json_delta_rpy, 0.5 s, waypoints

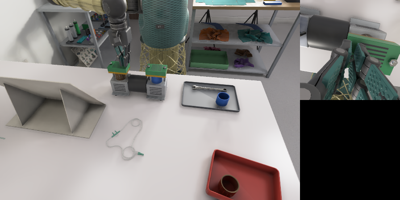R 746 -112 184, 1 0 -100, -17 -99 0, 8. Base. Camera 1402 114 603, -69 -13 -71, -13 99 -5

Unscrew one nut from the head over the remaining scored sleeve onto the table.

{"arm": {"position": {"x": 1.9, "y": 0.2, "z": 6.8}, "rotation": {"roll": 0.0, "pitch": 0.0, "yaw": -0.2}, "grip": 0.00}, "base": {"forward": -0.2, "left": 0.0, "turn_left": 0.0}}
